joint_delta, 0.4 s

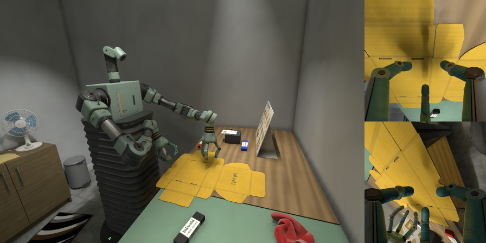R joints 52 11 -96 127 80 -148 45, 367 2 63, 54 0 -84, -42 86 -27, 49, tips 0 -33 135, 28 16 133, -28 16 133. L joints 56 22 -59 75 99 -107 -74, 566 114 54, 0 -22 -98, 87 49 -11, 64, tips 0 43 145, 33 -20 145, -34 -19 145. Torso joints 407. Base. Camera 836 -792 561, -41 87 -28, 91 41 -7

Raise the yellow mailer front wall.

R491482497478485508492493t500503500i495498497m504498497 L496481495491484510504506t500499500i504498500m496498500
